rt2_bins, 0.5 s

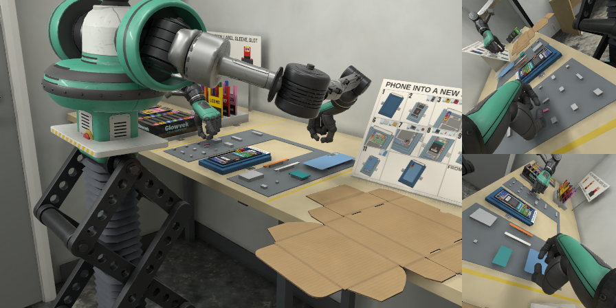R 517 -231 98, 0 0 -100, 15 99 0, 2, tips 18 35 106, 19 60 108, 6 43 74, -10 40 66, -21 39 60. L 427 202 22, 1 -10 -100, 2 99 -10, 0, tips 18 -36 106, 19 -58 108, 6 -43 74, -9 -40 66, -22 -39 60. Base. Camera -534 -1125 522, 59 74 -32, 78 -63 -1

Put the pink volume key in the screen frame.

0 128 128 128 128 128 128 250 128 128 128 128 128 128 128 128 128 128 128 128 128 128 128 132 128 115 147 128 104 255 128 128 128 128 128 128 128 128 128 128 128 128 128 128 128 128 128 128
